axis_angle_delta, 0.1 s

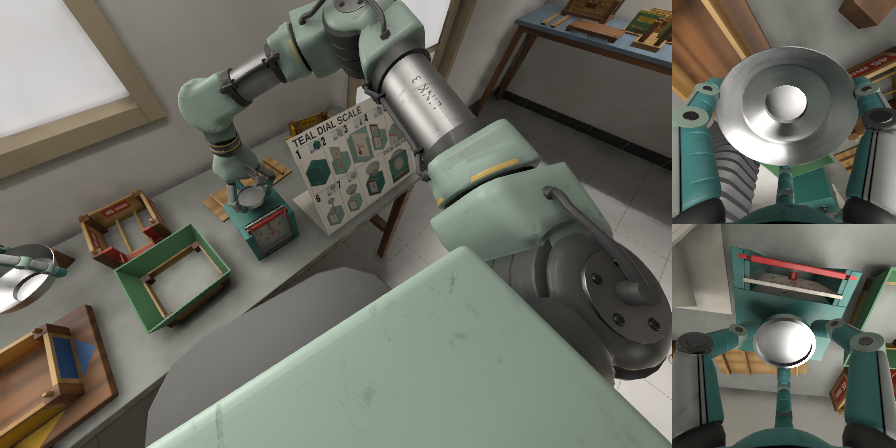R 538 -52 168, 2 -2 -100, 21 98 -1, 68, tips 0 -42 145, 37 21 145, -37 21 145. L 540 413 195, 0 0 -100, 98 20 0, 141, tips 0 83 145, 67 -36 147, -67 -36 147. Base. Camera 88 -34 633, 47 -29 -83, -51 -86 0

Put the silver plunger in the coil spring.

right position: -0.1 0.0 -0.2; rotation: -0.66 -0.73 0.20 0.1; gripper: 7.3; thumb: 0.0 -0.3 0.2; index: 0.2 0.2 0.1; middle: -0.3 0.1 0.2
left position: 0.0 0.0 0.1; gripper: 12.6; thumb: 0.0 -1.2 0.4; index: -0.9 0.8 0.3; middle: 0.9 0.8 0.3
base: 0.0 0.0 0.0
